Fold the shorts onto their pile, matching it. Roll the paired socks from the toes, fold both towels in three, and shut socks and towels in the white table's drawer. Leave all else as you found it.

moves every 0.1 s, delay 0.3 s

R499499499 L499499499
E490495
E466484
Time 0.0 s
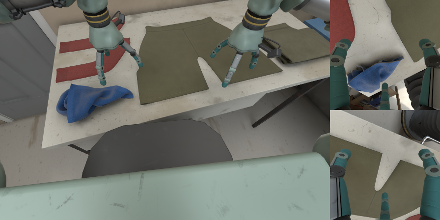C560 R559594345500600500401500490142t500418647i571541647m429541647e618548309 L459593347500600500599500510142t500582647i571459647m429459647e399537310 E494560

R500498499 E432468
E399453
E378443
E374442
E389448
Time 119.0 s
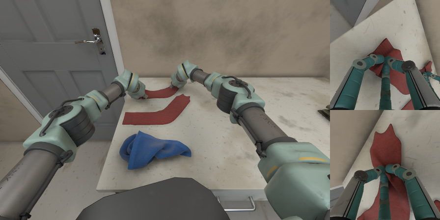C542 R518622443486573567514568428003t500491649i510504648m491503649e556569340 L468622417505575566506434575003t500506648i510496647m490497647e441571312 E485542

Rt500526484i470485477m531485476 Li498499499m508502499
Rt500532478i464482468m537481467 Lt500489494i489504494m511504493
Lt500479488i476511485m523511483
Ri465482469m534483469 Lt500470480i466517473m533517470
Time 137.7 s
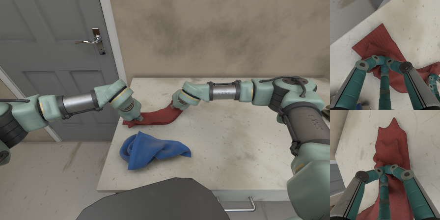C542 R518620395487573567514568428000t500494647i508501647m494501647e590562332 L468620369504588546507453588000t500504648i506497646m494496648e406562303 E485542

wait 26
Rt500525483i470486475m530485474 Lt500475482i472515476m529518473
Rt500505493i489497489m511496489 Lt500496493i490505490m511507488
Rt500483500i512510499m487510499 L499499500t500520499i513491499m486493498
Rt500471501i521515500m478515500 Lt500527500i522486501m478487500
Rt500476501i523517502m476516502 Li523485503m477486502
Ri514510502m485510502 Lt500513500i514492502m486491501
Rt500497499i507505501m492506500 Lm494497500
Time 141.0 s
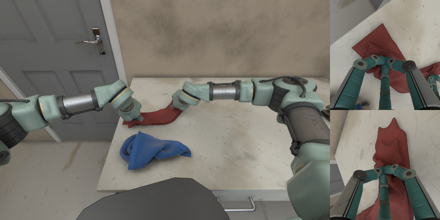C542 R518620395487573567514568428009t500486646i511505644m490505644e590562332 L468620369504588546507453588009t500513646i511495644m490495644e406562303 E485542

Rm495504500 Lt500502500i501499500m499499500
Ri503502501m496503501
Ri503502501 L499499499
R499499500 L498498500
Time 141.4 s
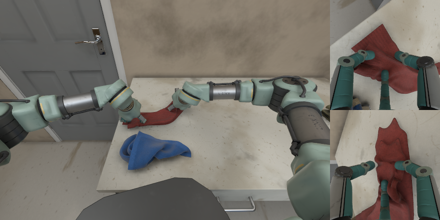C542 R518620395487573567514568428050t500467646i528516646m471517646e590562332 L468620370504588546507453588050t500533647i529484647m472484646e406562303 E485542

Ri503502501 L497498500
R499499501i502502501 L496498501
R500499501 L496498501
R500499501m498502501 L496498501
R500498501 L496499501
R500498502 L496498501
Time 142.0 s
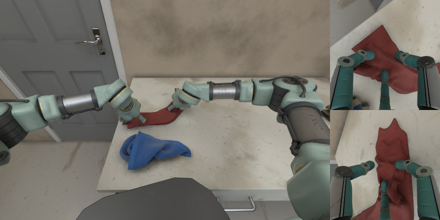C542 R518620395487573567514568428051t500467646i529517647m470517646e590562332 L467620370504588546507453588050t500533647i529483647m472483646e406562303 E485542

R500498502i501501500m499501501 L495498501
R500498503 L495498501
R500498502 L495498501
R501498502m500500501 L495498501
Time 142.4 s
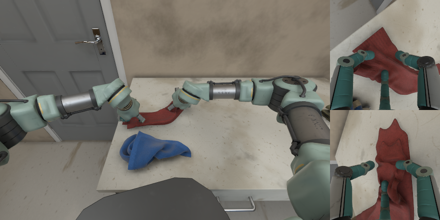C542 R518619396487573567514568428052t500467646i529517647m470518647e590562332 L466620371504588546507453588050t500533647i529483647m472483646e406562303 E485542

R501497502 L495498500
R501497502 L495498500
R501497503i500499500m501500500 L495498500
R501496503 L495496500
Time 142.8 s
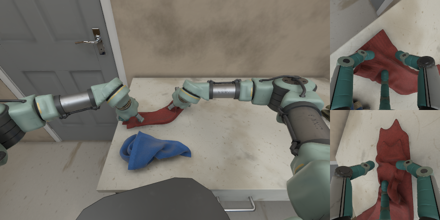C542 R518619397487573567514568428052t500467646i529518647m470517647e590562332 L464620371504588546507453588050t500533647i529483647m472483646e405562303 E485542

R501494503i499499500m501500499 L494495500
R501491504 L494492499
R502488504m501499499 L494488499
R503485505 L494485499
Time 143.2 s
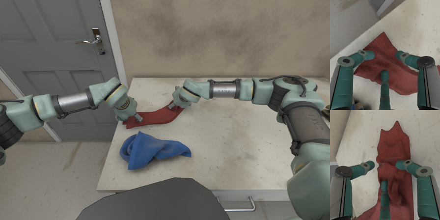C542 R518619398487573567514568428051t500467646i529517647m470517648e590562332 L463619372504588546507453588050t500533647i529483647m472483646e404562302 E485542

R504483505 L494482499
R505481504 L494481499
R506481504 L493480499
R508481502500501500500 L491480499
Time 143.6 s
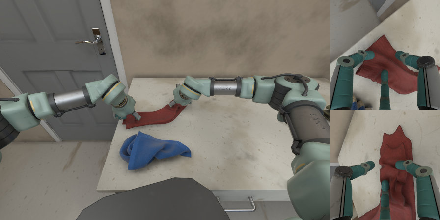C542 R519616400487573567515568428050t500467646i529517647m471517647e591560332 L461616372504588547507453588050t500533647i529483647m472483646e403559301 E485542

R511482500499502500500 L490480497499501501500
R516482499497503501500 L487479495497502501500
R521481498494505502500e509487495 L485477493496503502500
R527480498491507503500e512484493 L482476490494504502500
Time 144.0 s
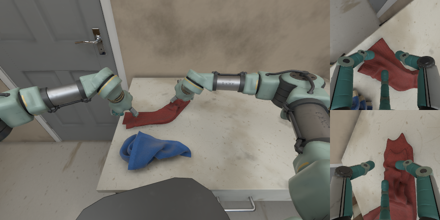C542 R521611401487573567514568428050t500467646i529516647m472516646e592558331 L459611372504588547507453588050t500533647i529483647m472483646e401557301 E485542

R532480497489509503500 L480475488492505503500
R536479497488510503500 L478475486490506503500
R538479497487511504500 L477474485489506503500
R540480497486512504500 L477475484489507503500
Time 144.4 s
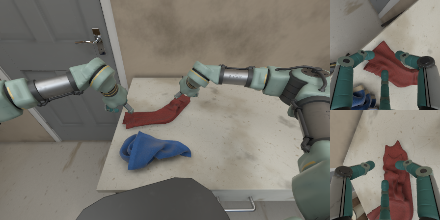C542 R527606401489576564510565424050t500467646i529517647m471516646e595554329 L455605370504590543510457590050t500533647i529483647m472483646e399552299 E485542

R540482496485512504500 L477476484489507503500
R538482496486512504500 L478478485489507504500
R535484496487511504500 L479480485490506504500
R530486497489510503500 L483483487491505503500
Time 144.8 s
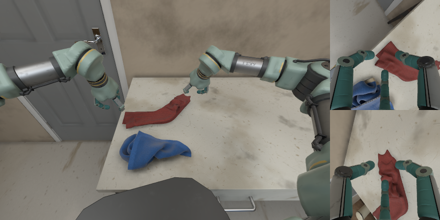C542 R540599400492585553497553415050t500467646i529517647m471516646e601548325 L448596365503595532518468593050t500533647i529483647m472483646e396542296 E485542

R525489497490508503500 L486485489493504502500
R518491498493506502500 L490490492494503502500
L493493495
R504496498
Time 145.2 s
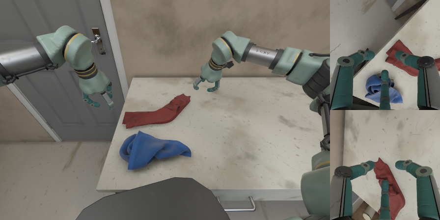C542 R550596399494590542486541410050t500467646i529516647m471516646e603546323 L442591362501597523525478594050t500533647i529483647m472483646e395538294 E485542

hold
R500498498
hold
hold
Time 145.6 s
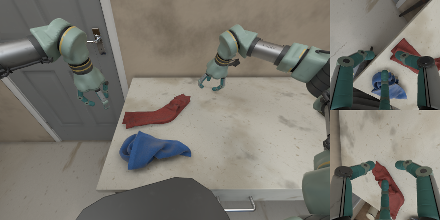C542 R555594398494593537480535409050t500467646i529516647m471516646e604544323 L440589360500598517527483595050t500533647i529483647m472483646e396535294 E485542

R494501501498503500500t500502499i497498499m503498499
R488504502496505500500t500508498i489494497m511494497
R481507504494508500500t500503500i496498499m504498499
R477510506493509501500t500509498i489494496m511494496
R474512507492511501500t500497502i505503502m495503502
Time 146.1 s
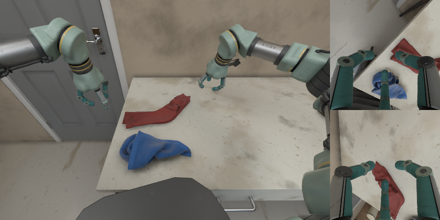C542 R554594398495593536479534408047t500468646i527516646m473516646e604544323 L439589360500598517528483595050t500533647i529483647m472483646e396535294 E485542

R472513507492512501500t500496501
R470514507491513501500
R469515508491513501500
R469517508490513501500
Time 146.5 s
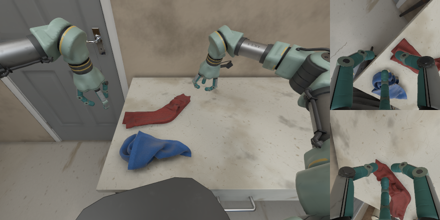C542 R547598401497596528468526409040t500471646i524514646m476514646e593545329 L439589360500598517528483595050t500533647i529483647m472483646e396535294 E485542

R469517509491513501500
R471517508491513501500
R473517507492512501500
R477517507493510501500
